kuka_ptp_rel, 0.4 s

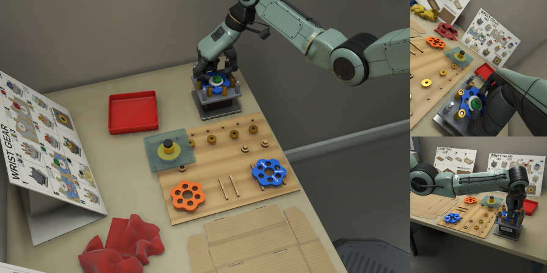R joints 19 41 56 34 -86 -70, 738 -93 929, -3 0 -100, 60 80 -2, 26, tips 23 25 129, 22 88 131, 8 52 89, -14 48 79. Torso joints 720. Base. Camera 263 716 1786, 34 -53 -77, -85 -52 -2

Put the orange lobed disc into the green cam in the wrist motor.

PTP_REL {A1 0.05, A2 -0.85, A3 3.84, A4 0.28, A5 -1.62, A6 1.12}
GRIP(25.7)
